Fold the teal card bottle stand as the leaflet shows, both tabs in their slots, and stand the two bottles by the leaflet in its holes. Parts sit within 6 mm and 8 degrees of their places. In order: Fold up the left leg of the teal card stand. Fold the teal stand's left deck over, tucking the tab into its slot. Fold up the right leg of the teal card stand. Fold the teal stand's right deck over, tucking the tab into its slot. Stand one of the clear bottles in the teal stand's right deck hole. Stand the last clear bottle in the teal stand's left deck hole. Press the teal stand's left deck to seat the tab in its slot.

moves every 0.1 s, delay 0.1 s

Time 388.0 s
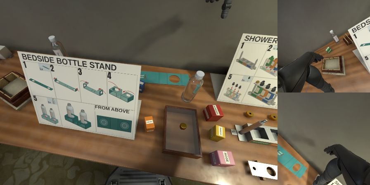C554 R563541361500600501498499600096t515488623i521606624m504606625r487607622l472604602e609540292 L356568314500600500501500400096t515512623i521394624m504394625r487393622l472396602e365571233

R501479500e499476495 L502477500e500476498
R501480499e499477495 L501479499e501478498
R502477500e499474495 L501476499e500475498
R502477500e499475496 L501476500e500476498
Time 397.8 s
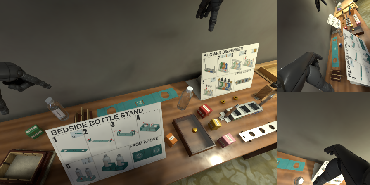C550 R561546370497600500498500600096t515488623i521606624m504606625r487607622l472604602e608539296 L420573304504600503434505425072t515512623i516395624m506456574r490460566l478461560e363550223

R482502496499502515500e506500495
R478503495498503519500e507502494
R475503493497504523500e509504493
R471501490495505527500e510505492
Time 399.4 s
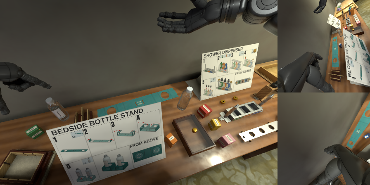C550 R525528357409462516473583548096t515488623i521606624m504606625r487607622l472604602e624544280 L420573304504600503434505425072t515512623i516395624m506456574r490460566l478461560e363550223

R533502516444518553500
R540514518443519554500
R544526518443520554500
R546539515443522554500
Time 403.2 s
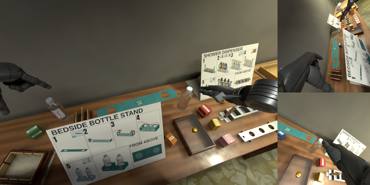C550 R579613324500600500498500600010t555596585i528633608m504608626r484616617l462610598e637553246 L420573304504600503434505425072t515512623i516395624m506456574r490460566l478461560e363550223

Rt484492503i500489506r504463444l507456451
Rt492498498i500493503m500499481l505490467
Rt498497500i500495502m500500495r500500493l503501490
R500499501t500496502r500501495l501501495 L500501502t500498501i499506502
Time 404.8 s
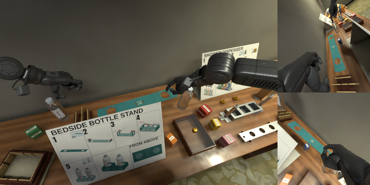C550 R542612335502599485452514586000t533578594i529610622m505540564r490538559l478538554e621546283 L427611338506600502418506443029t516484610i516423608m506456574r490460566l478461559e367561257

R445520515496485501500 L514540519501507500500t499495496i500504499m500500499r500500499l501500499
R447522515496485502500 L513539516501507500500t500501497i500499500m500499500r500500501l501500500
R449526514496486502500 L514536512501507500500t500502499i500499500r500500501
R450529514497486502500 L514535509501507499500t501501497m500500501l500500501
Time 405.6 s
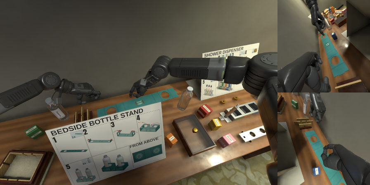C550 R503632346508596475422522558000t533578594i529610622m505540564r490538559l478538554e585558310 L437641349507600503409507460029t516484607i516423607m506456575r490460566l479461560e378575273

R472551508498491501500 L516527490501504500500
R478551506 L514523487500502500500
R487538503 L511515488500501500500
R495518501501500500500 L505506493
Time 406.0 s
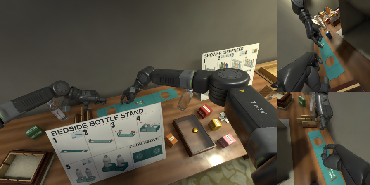C550 R490652350510595472415523547000t533578594i529610622m505540564r490538559l478538554e568574312 L443653346508600503406508466029t516484607i516423607m506456575r490460566l479461560e381581275

hold
hold
hold
hold
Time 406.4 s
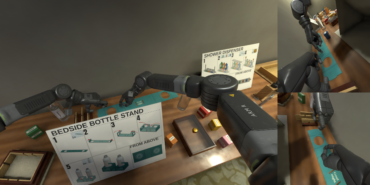C550 R489657350510595472415523547000t533578594i529610622m505540564r490538559l478538554e564577311 L444654344507600503406508466029t516484607i516423607m506456575r490460566l479461560e381582275

hold
R502497499
hold
hold
hold
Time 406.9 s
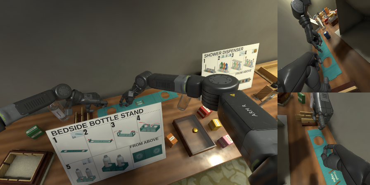C550 R489656350510596472415523547000t533578594i529610622m505540564r490538559l478538554e565577311 L444654344507600503406508466029t516484607i516423607m506456575r490460566l479461560e381582275

R500510498
R500520498500499501500
R501522498 L502499500
R504515499e496508498 L503499500
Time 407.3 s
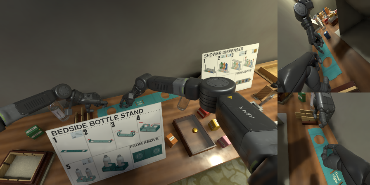C550 R489661350510596472414522547000t533578594i529610622m505540564r490538559l478538554e564580311 L444654344507600503406508466029t516484607i516423607m506456575r490460566l479461560e381581275

R510507502 L509499502
R518504505 L514499504
R525503507i498500500 L520499506
R526503507 L522503507
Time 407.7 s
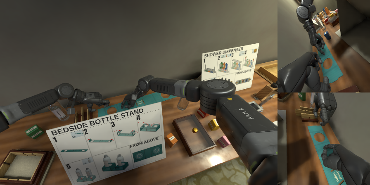C550 R492663352509596473414521546000t533578594i531613620m505540564r490538559l478538554e565581310 L447654346507600503406508466029t516484607i516423607m506456575r490460566l479461560e383582277

R518505504i496497501 L516515505e512508510
R508507500i496495502 L508526502e511511505
Ri495494503 L501523499
Ri494493503
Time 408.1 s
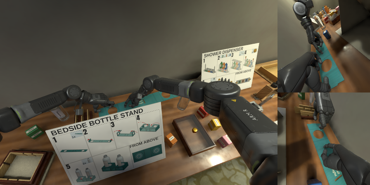C550 R497664354507596473414520546000t533578594i532616619m505540564r490538559l478538554e568582309 L452661348507600502406508466029t516484607i516423607m506456575r490460566l479461560e387585280

Ri494492503
Ri494491503
Ri493490503
R503503498499501498500 L499497500
R502499499498501501500i493489504 L496495499501500500500
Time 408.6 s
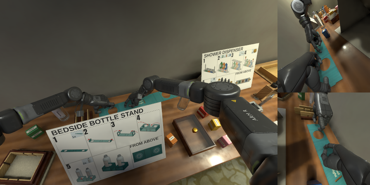C550 R496664354507596473413519546000t533578594i531614619m505540564r490538559l478538554e568583309 L452663348507600503406508466029t516484607i516423607m506456575r490460566l479461560e388587280

R498497498497501506500i494488504 L492493498
R492497496496500512500i497492503 L490493496
R481500492496501516500i499495501 L489493495
R471504489496501518500i503505499 L490495494
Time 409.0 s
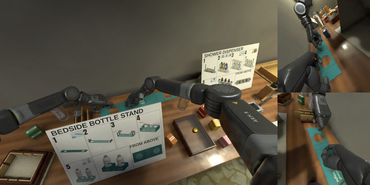C550 R495663353498596471412512546000t533578594i524603623m505540564r490538559l478538554e569586307 L449661347508600503406508466029t516484607i516423607m506456575r490460566l479461560e386585278

R466508487497501515500i504507498 L492496495
R471508489e482514495 L495498496
R481508492i502503499 L498498498
R491509496
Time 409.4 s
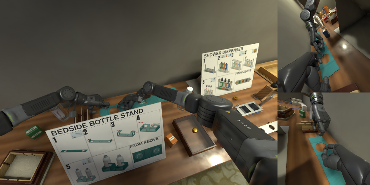C550 R482666349480592467412498547000t533578594i528608622m505540564r490538559l478538554e565594304 L445660346508600504406508466029t516484607i516423607m506456575r490460566l479461560e384584276

R501509499i501501500 L502499500
R509504502 L504499500
R516501504 L506500501
R520500506 L507501502
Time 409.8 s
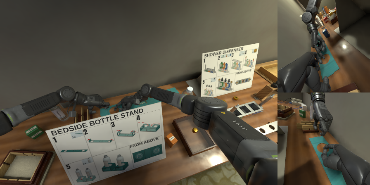C550 R481669348480592467412497547000t533578594i530611621m505540564r490538559l478538554e562595303 L445660346508600503406508466029t516484607i516423607m506456575r490460566l479461560e384584276

R520500506i498498501 L508502502
R518500505 L508502502
R513499503i498497501 L508501502
R508496501i497496501 L507501501
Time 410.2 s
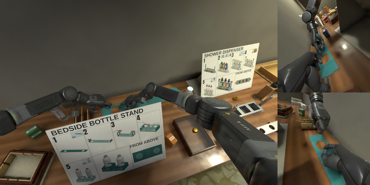C550 R488669351479592467412497547000t533578594i530612621m505540564r490538559l478538554e566595303 L448660347508600503406508466029t516484607i516423607m506456575r490460566l479461560e385585278

R505489500501500497500 L506501501
R505480501502499491500i498497501 L506502501
R509474502503499486500i500500501e508466516 L506501501
R514475504503499484500i501501500e506463516 L506501501
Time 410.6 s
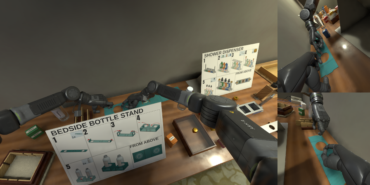C550 R490666352484593468412501547000t533578594i527608622m505540564r490538559l478538554e569592304 L450661347508600503406508466029t516484607i516423607m506456575r490460566l479461560e387586279

R516480504503500484500
R514485503503500485500i501501499 L504500500
R509489501502500488500 L503499500
R505493500501500493500
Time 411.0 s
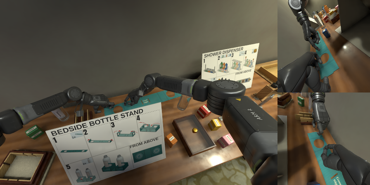C550 R496658353504596472413517547000t533578594i528609621m505540564r490538559l478538554e570580309 L452662348508600503406508466029t516484607i516423607m506456575r490460566l479461560e388587280

hold
hold
hold
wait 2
L501499498
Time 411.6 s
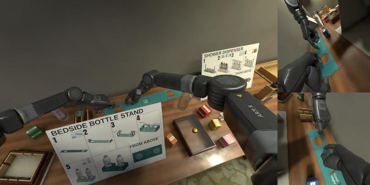C550 R497657354510596473415522547000t533578594i529610621m505540564r490538559l478538554e570577310 L452662348508600503406508466029t516484607i516423607m506456575r490460566l479461560e388587280

hold
hold
hold
R503511498 L503509498
R505522497 L505518497499500500500
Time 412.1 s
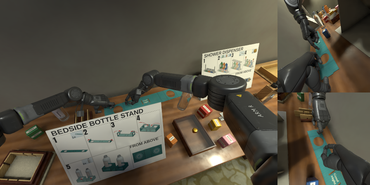C550 R497657354510596473415522547000t533578594i529610621m505540564r490538559l478538554e570577310 L452663348508600503406508466029t516484607i516423607m506456575r490460566l479461560e388587280

R505526496 L506521497
R504518497 L505514499
R503510497 L504508500
Ri499500500 L504505501
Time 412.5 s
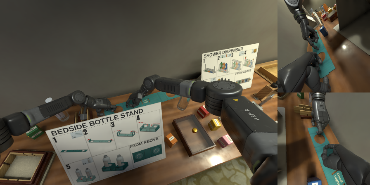C550 R498664354508596473414520547000t533578594i530609621m505540564r490538559l478538554e569582309 L453670348508600502406508466029t516484607i516423607m506456575r490460566l479461560e391591281

R502509497 L507505502e505501506
Ri498499501 L510504503t499500500
L508502502
Ri498500501 L506498501t499499500
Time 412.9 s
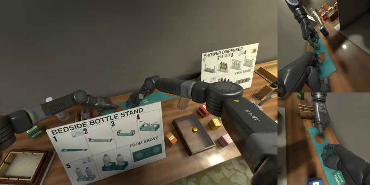C550 R498663354506596474414518548000t533578594i530609621m505540564r490538559l478538554e570583310 L455669349507600503406507465030t517485607i516423607m506456575r490460566l479461560e392590283

L504492500501501496500
L503484501503501493500
L504475501504500490500t500497499
Ri497502500 L507469502504500490500t499496498
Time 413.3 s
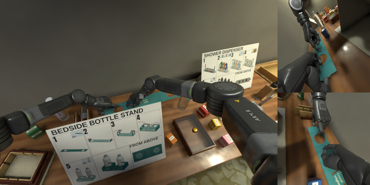C550 R498663354506596474414518548000t533578594i530608622m505540564r490538559l478538554e570583309 L455666349512599504407513466031t516486608i516423607m506456575r490460566l479461560e391590281

L511467503503500492500
Ri497502499 L515468504
L518470506t499496498e499487508
L521472507500501499500e502487511
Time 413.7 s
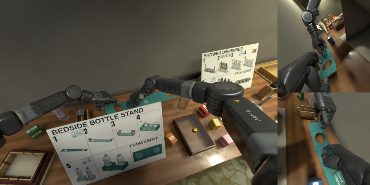C550 R498663354506596474414518548000t533578594i529609622m505540564r490538559l478538554e570583310 L459654350520598508408522467029t516483607i516423607m506456575r490460566l479461560e388589279

Ri497502499 L523475508e505489513
L523479508500500499500e507492513
L512489504
L498501499t500501500
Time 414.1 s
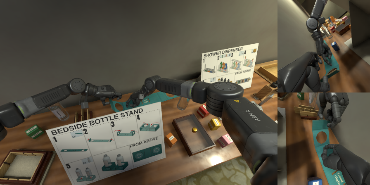C550 R498664354506596474414518547000t533578594i529610621m505540564r490538559l478538554e570583309 L466645353521597508408522467026t515481606i516423607m506456575r490460566l479461560e389584284

L484513494
Ri496501500 L477519492t500502500
L475520495503499504500t500502500
L476519499508498509500
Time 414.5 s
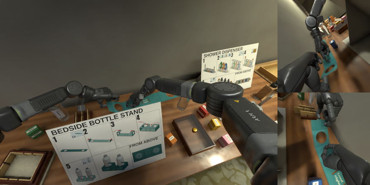C550 R498664354506596474414518547000t533578594i529610621m505540564r490538559l478538554e570583309 L460650350521597508408522467028t515482606i516423607m506456575r490460566l479461560e387586281

L479520505513497510500t501501500
L481526508516497508500
L488529511515497505500
L494528512512497503500e507515497
